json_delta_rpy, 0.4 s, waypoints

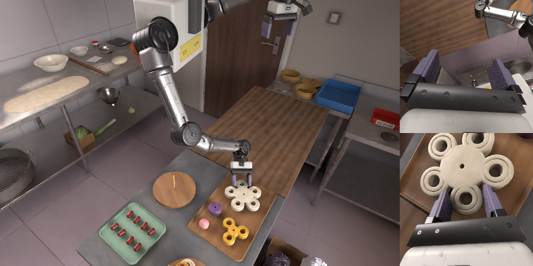R 468 -223 827, 33 -69 -65, -90 -44 1, 59. L 449 -8 1462, 0 -2 -100, -68 -74 2, 94. Base. Camera 563 -977 1740, -30 71 -64, 91 41 3

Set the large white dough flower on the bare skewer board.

{"right": {"grip": 0.53}, "base": {"forward": -0.2, "left": 0.0, "turn_left": 0.0}}
